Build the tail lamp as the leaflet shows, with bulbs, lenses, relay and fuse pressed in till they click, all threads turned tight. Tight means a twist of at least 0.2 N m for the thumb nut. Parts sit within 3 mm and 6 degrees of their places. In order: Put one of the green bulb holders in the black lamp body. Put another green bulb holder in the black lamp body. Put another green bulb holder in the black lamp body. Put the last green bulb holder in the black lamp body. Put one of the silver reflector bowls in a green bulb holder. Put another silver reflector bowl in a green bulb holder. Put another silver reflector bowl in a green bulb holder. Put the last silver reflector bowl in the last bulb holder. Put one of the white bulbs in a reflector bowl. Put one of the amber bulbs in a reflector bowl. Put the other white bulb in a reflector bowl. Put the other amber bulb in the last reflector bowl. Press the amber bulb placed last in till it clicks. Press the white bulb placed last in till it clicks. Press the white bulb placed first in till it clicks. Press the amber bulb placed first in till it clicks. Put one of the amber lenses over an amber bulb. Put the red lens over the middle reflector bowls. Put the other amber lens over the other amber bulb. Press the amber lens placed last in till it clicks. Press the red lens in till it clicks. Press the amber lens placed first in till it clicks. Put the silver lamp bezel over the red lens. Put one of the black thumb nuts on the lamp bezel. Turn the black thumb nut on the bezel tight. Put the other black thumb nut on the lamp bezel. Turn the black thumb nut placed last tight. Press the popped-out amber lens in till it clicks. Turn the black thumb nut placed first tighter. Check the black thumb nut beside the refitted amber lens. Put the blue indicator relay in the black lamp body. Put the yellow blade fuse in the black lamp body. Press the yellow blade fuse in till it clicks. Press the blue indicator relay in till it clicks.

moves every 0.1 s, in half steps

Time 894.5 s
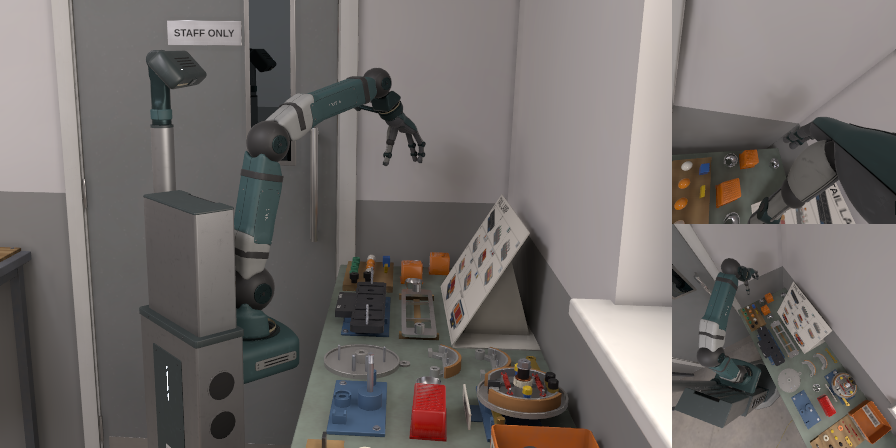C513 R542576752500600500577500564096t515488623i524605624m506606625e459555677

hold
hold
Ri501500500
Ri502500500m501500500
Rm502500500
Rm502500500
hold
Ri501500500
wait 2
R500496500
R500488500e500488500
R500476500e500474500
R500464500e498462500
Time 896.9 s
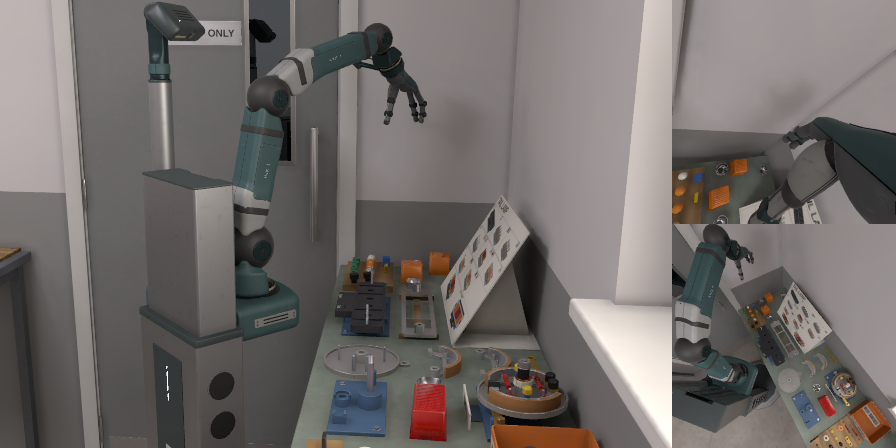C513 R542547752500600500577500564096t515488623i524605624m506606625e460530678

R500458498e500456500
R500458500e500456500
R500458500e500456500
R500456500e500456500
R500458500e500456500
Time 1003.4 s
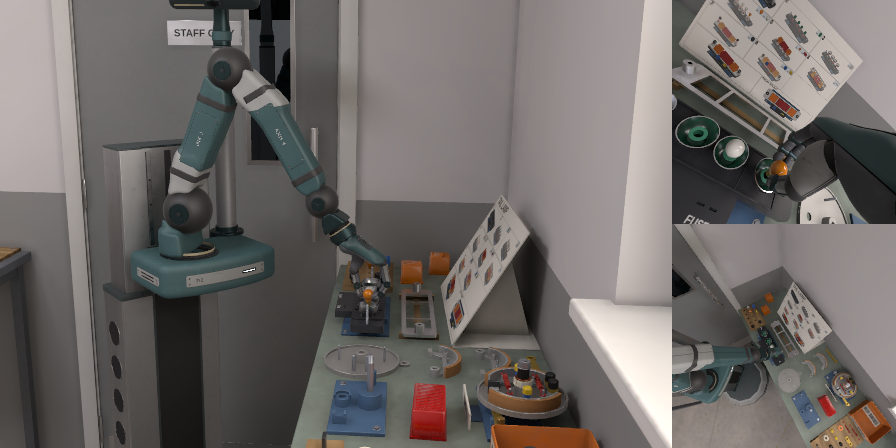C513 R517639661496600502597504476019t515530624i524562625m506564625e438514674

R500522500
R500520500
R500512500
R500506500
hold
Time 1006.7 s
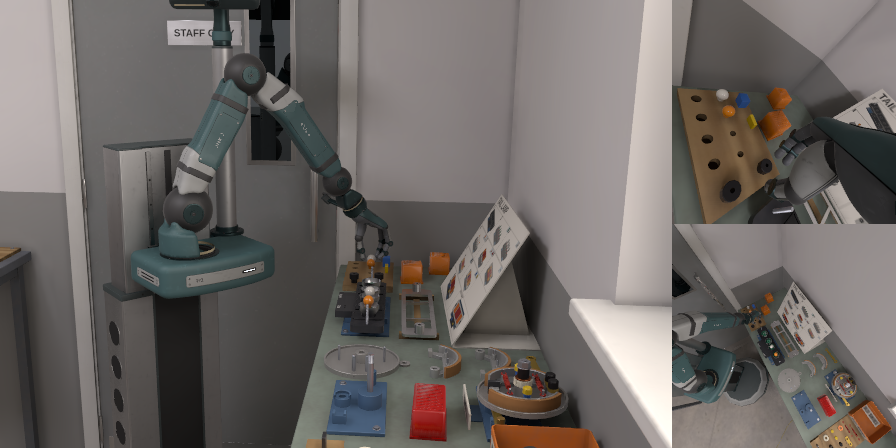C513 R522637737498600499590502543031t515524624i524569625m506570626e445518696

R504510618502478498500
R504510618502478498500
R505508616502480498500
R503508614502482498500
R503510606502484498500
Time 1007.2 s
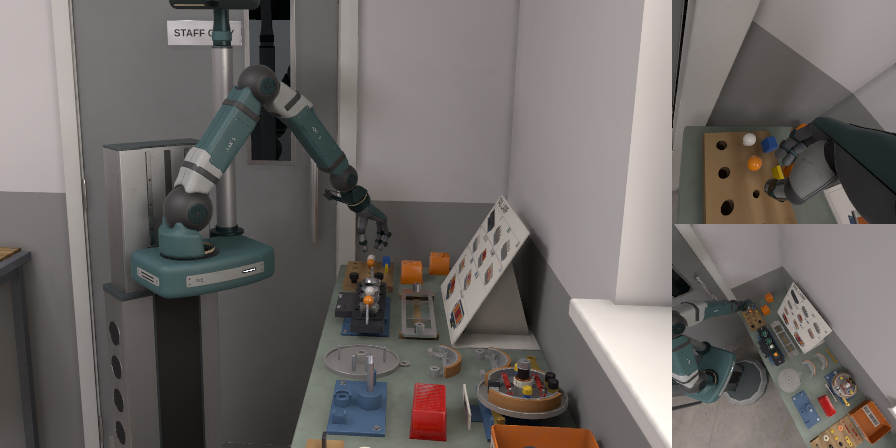C513 R524639766499600500581501558031t515524624i524569625m506570626e451525709

R503512594500486498500
R501516567500490498500
R499520540
R499514516502498498500
R499506506
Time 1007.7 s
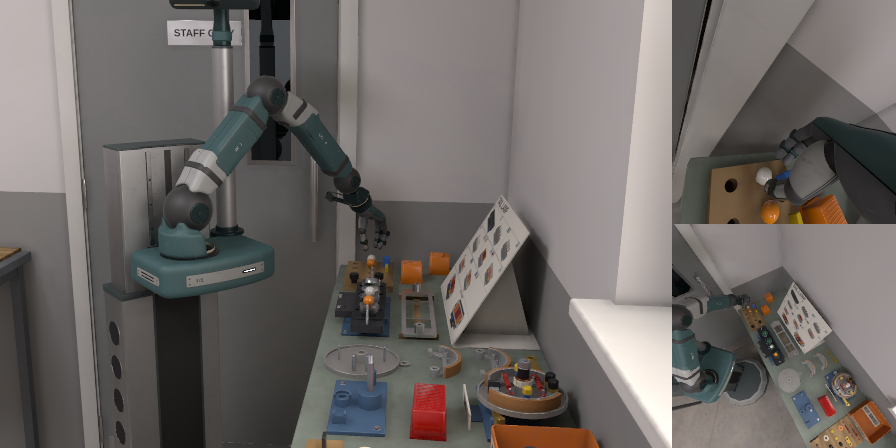C513 R525643781500600500576500565031t515524624i524569625m506570626e455531717

R498500502500500500500
hold
hold
R500510500
R500520500
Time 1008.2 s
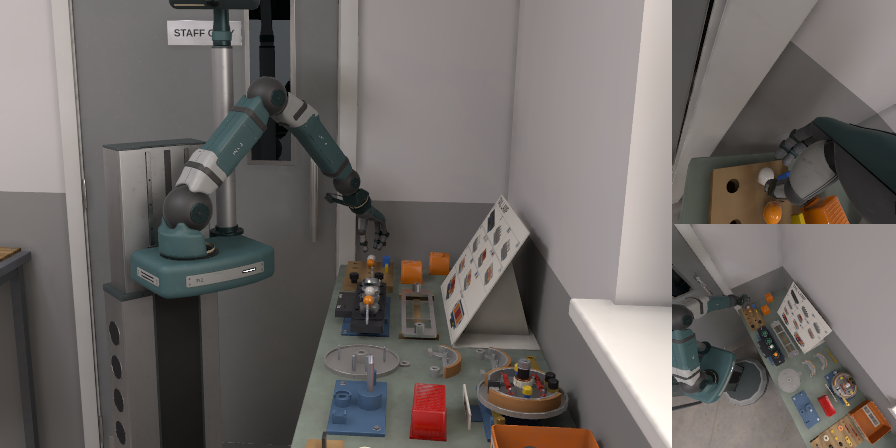C513 R524645781500600500576500565031t515524624i524569625m506570626e455532717

R500530500
R500536500
R500532500
R500522500
R498512498
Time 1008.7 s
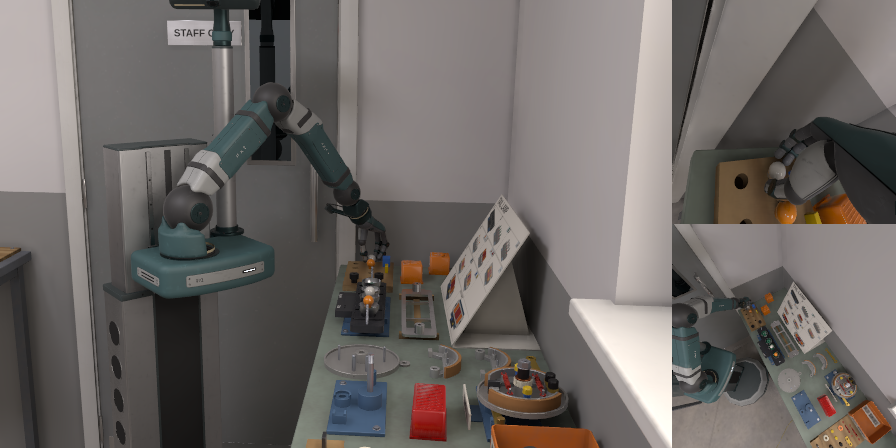C513 R525652781500600500576500565031t515524624i524569625m506570626e458536720

hold
R500500500
hold
Rt500506500i500495500m500495500
hold
Ri500495500m500494500
Rt500505500i500495500m500494500
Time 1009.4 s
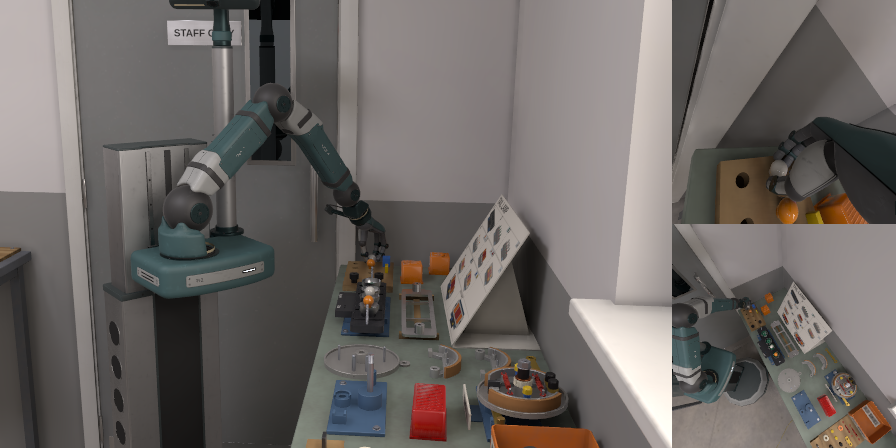C513 R524652781500600500576500565021t515529625i524565625m506565626e458536720

Rt500499500i500495500m500497500
Ri500495500m500500499
Rt500505498i499499499m500498498
Rt501511497i499499499m500496498
R500496500t501509498i499500499m500497499
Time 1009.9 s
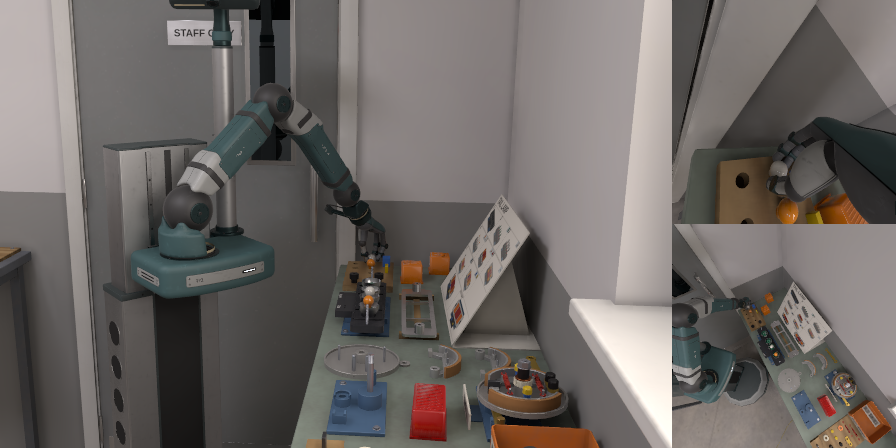C513 R524652781500600500576500565019t515529624i524562625m507563625e458536720

R500486500t501507499i500498500
R500472498i500497499m500496499
R499458494t500506499
R497452483500502500500
R491454454500506500500t500507498
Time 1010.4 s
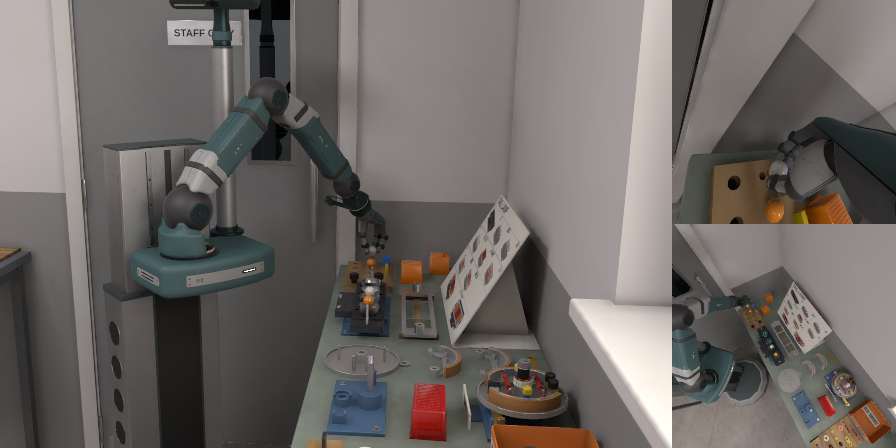C513 R524644780500600500577500564018t515530625i524562625m507563625e455532717

R486460425500510500500
R482472402500514500500
R480484391500516500500t500508498
R482490388500518500500i499497499m499496499
R485492386498518502500
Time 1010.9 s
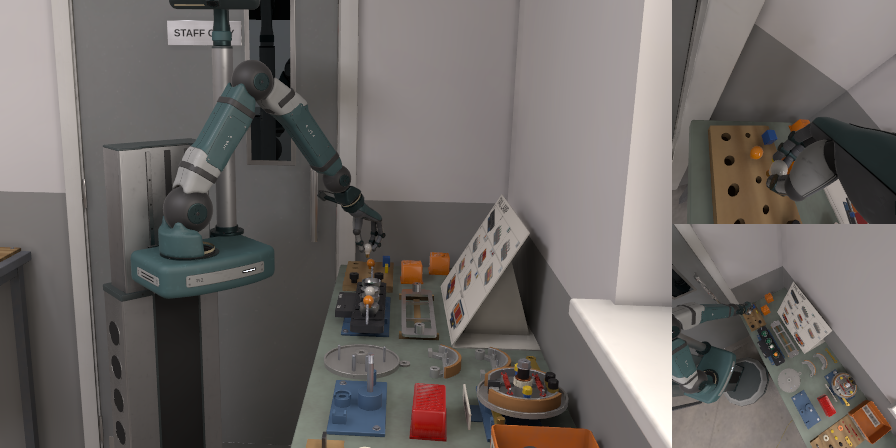C513 R520638756501600501584499554018t515530624i524563625m507563625e447521703

R487492384498520502500
R491492383498522500500
R493490383500524500500
R496490382498524502500
R500490380498526502500
